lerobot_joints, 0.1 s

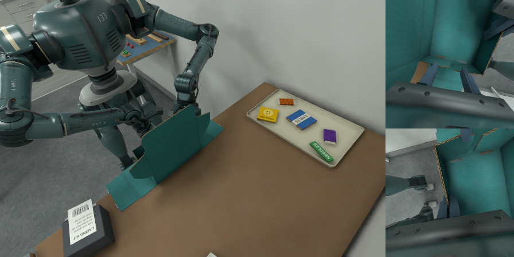R joints 82 20 -115 104 74 -44 -2, 373 23 819, 2 36 -93, 100 0 3, 3. L joints 67 37 -83 99 73 -80 -27, 452 123 862, 2 -11 -99, -100 -2 -2, 54. Torso joints 421. Base. Camera 914 -161 1459, -56 37 -74, 64 76 -11
{"right_j1.pos": 81.7, "right_j2.pos": 20.3, "right_j3.pos": -115.3, "right_j4.pos": 103.6, "right_j5.pos": 73.6, "right_j6.pos": -44.0, "right_j7.pos": -1.5, "right_grip.pos": 2, "left_j1.pos": 66.9, "left_j2.pos": 37.2, "left_j3.pos": -83.0, "left_j4.pos": 99.2, "left_j5.pos": 72.9, "left_j6.pos": -79.6, "left_j7.pos": -27.4, "left_grip.pos": 49, "t1.pos": 420.8, "forward.pos": 0.0, "left.pos": 0.0, "turn_left.pos": 0.0}

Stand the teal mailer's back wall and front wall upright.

{"right_j1.pos": 81.7, "right_j2.pos": 20.3, "right_j3.pos": -115.2, "right_j4.pos": 103.3, "right_j5.pos": 73.8, "right_j6.pos": -44.0, "right_j7.pos": -1.3, "right_grip.pos": 20, "left_j1.pos": 66.3, "left_j2.pos": 36.4, "left_j3.pos": -83.4, "left_j4.pos": 97.2, "left_j5.pos": 73.2, "left_j6.pos": -79.4, "left_j7.pos": -28.4, "left_grip.pos": 51, "t1.pos": 420.2, "forward.pos": 0.1, "left.pos": 0.0, "turn_left.pos": 0.0}
